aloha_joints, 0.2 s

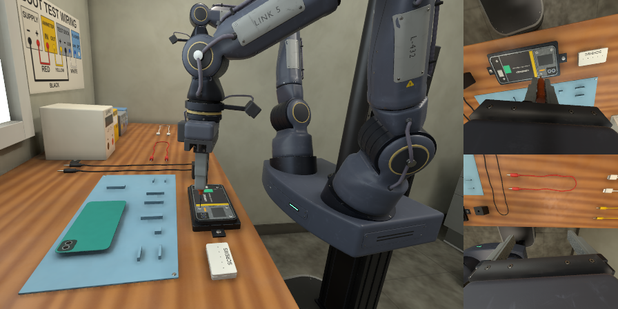R joints -5 -1 -13 91 -20 88 -8, 362 -361 1070, 0 0 -100, 0 -100 0, 110. L joints -19 28 -2 101 -21 58 8, 446 123 899, 0 -1 -100, 36 93 -1, 14. Torso joints 438. Camera 550 571 1085, -33 -90 -27, -94 32 7
[-0.326, 0.495, -0.038, 1.764, -0.368, 1.016, 0.135, 0.12, -0.089, -0.025, -0.230, 1.587, -0.353, 1.531, -0.135, 1.00, 0.438]

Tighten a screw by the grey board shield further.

[-0.260, 0.494, 0.049, 1.767, -0.420, 1.023, -0.233, 0.00, -0.089, -0.025, -0.230, 1.587, -0.353, 1.531, -0.135, 1.00, 0.438]
